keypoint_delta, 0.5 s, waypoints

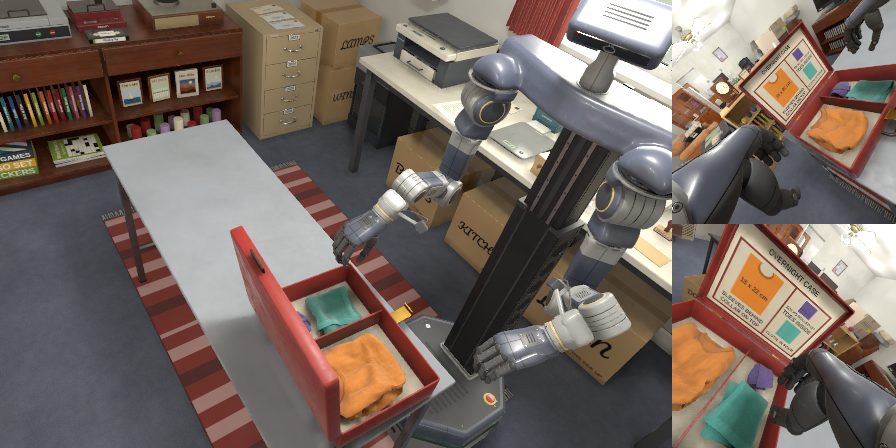R 165 896 826, -12 99 -7, -85 -14 -51, 30, tips 15 24 124, 21 69 125, 4 69 125, -13 70 122, -27 72 109. L 441 842 523, -14 99 -1, 98 14 12, 45, tips 15 -17 124, 21 -77 125, 4 -77 125, -13 -77 122, -27 -79 109. Base. Camera 1120, 9 68 73, 99 -13 0

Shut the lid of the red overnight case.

R407341430515499508506503503t500500500i500499500m500500500r500500500l500500500 L499500500t500500500i500499500m500500500r500500500l500500500
